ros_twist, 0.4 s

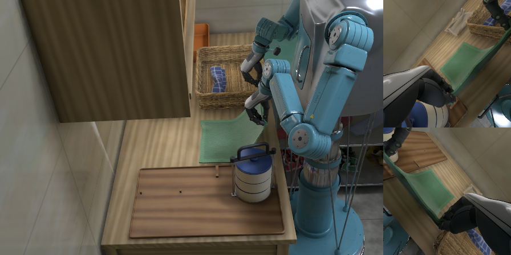R 257 -122 187, -31 -4 -95, 94 13 -31, 0, tips 16 39 125, 22 51 126, 5 48 125. L 257 112 187, -30 4 -95, -94 13 30, 0, tips 16 -38 125, 22 -52 126, 3 -48 126. Base. Camera 405 1413 1221, 6 -78 -63, -100 -2 -7

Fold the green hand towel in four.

right_twist: {linear: {x: 0.037, y: 0.000, z: -0.036}, angular: {x: 0.00, y: 0.04, z: 0.00}}
right_gripper: {position: 0.000}
right_thumb: {thumb_x: 0.000, thumb_y: 0.000, thumb_z: 0.000}
right_index: {index_x: 0.000, index_y: 0.000, index_z: 0.000}
right_middle: {middle_x: 0.000, middle_y: 0.000, middle_z: 0.000}
left_twist: {linear: {x: 0.037, y: -0.001, z: -0.037}, angular: {x: 0.01, y: 0.05, z: 0.00}}
left_gripper: {position: 0.000}
left_thumb: {thumb_x: 0.000, thumb_y: 0.000, thumb_z: 0.000}
left_index: {index_x: 0.000, index_y: 0.000, index_z: 0.000}
left_middle: {middle_x: 0.000, middle_y: 0.000, middle_z: 0.000}
cmd_vel: {linear: {x: 0.000, y: 0.000}, angular: {z: 0.000}}
